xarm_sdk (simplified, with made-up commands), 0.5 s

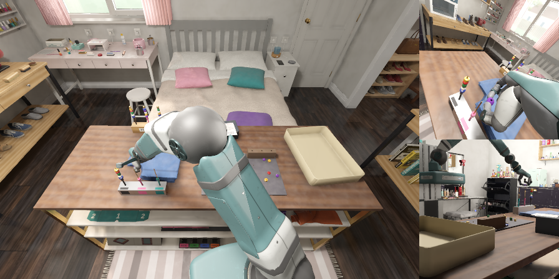R 507 417 1023, -9 24 -97, 94 33 -1, 3, tips 17 33 106, 18 58 108, 7 45 63. Base. Head -8 47. Camera -7 162 1680, 69 -10 -71, -14 -99 0
arm.set_servo_cartesian([507.2, 417.0, 1022.9, -179.6, -15.1, 109.3])
arm.set_gripper_position(27)
arm.move_thumb(17.2, 33.3, 106.3)
arm.move_index(18.3, 57.9, 108.1)
arm.move_middle(6.8, 44.8, 62.5)
base.move(0.0, 0.0, 0.0)
head.move(-8.0, 46.5)

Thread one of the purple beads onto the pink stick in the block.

arm.set_servo_cartesian([507.1, 422.2, 1023.2, -180.1, -15.2, 109.6])
arm.set_gripper_position(0)
arm.move_thumb(18.2, 35.3, 105.4)
arm.move_index(19.3, 53.9, 106.2)
arm.move_middle(6.8, 44.8, 64.5)
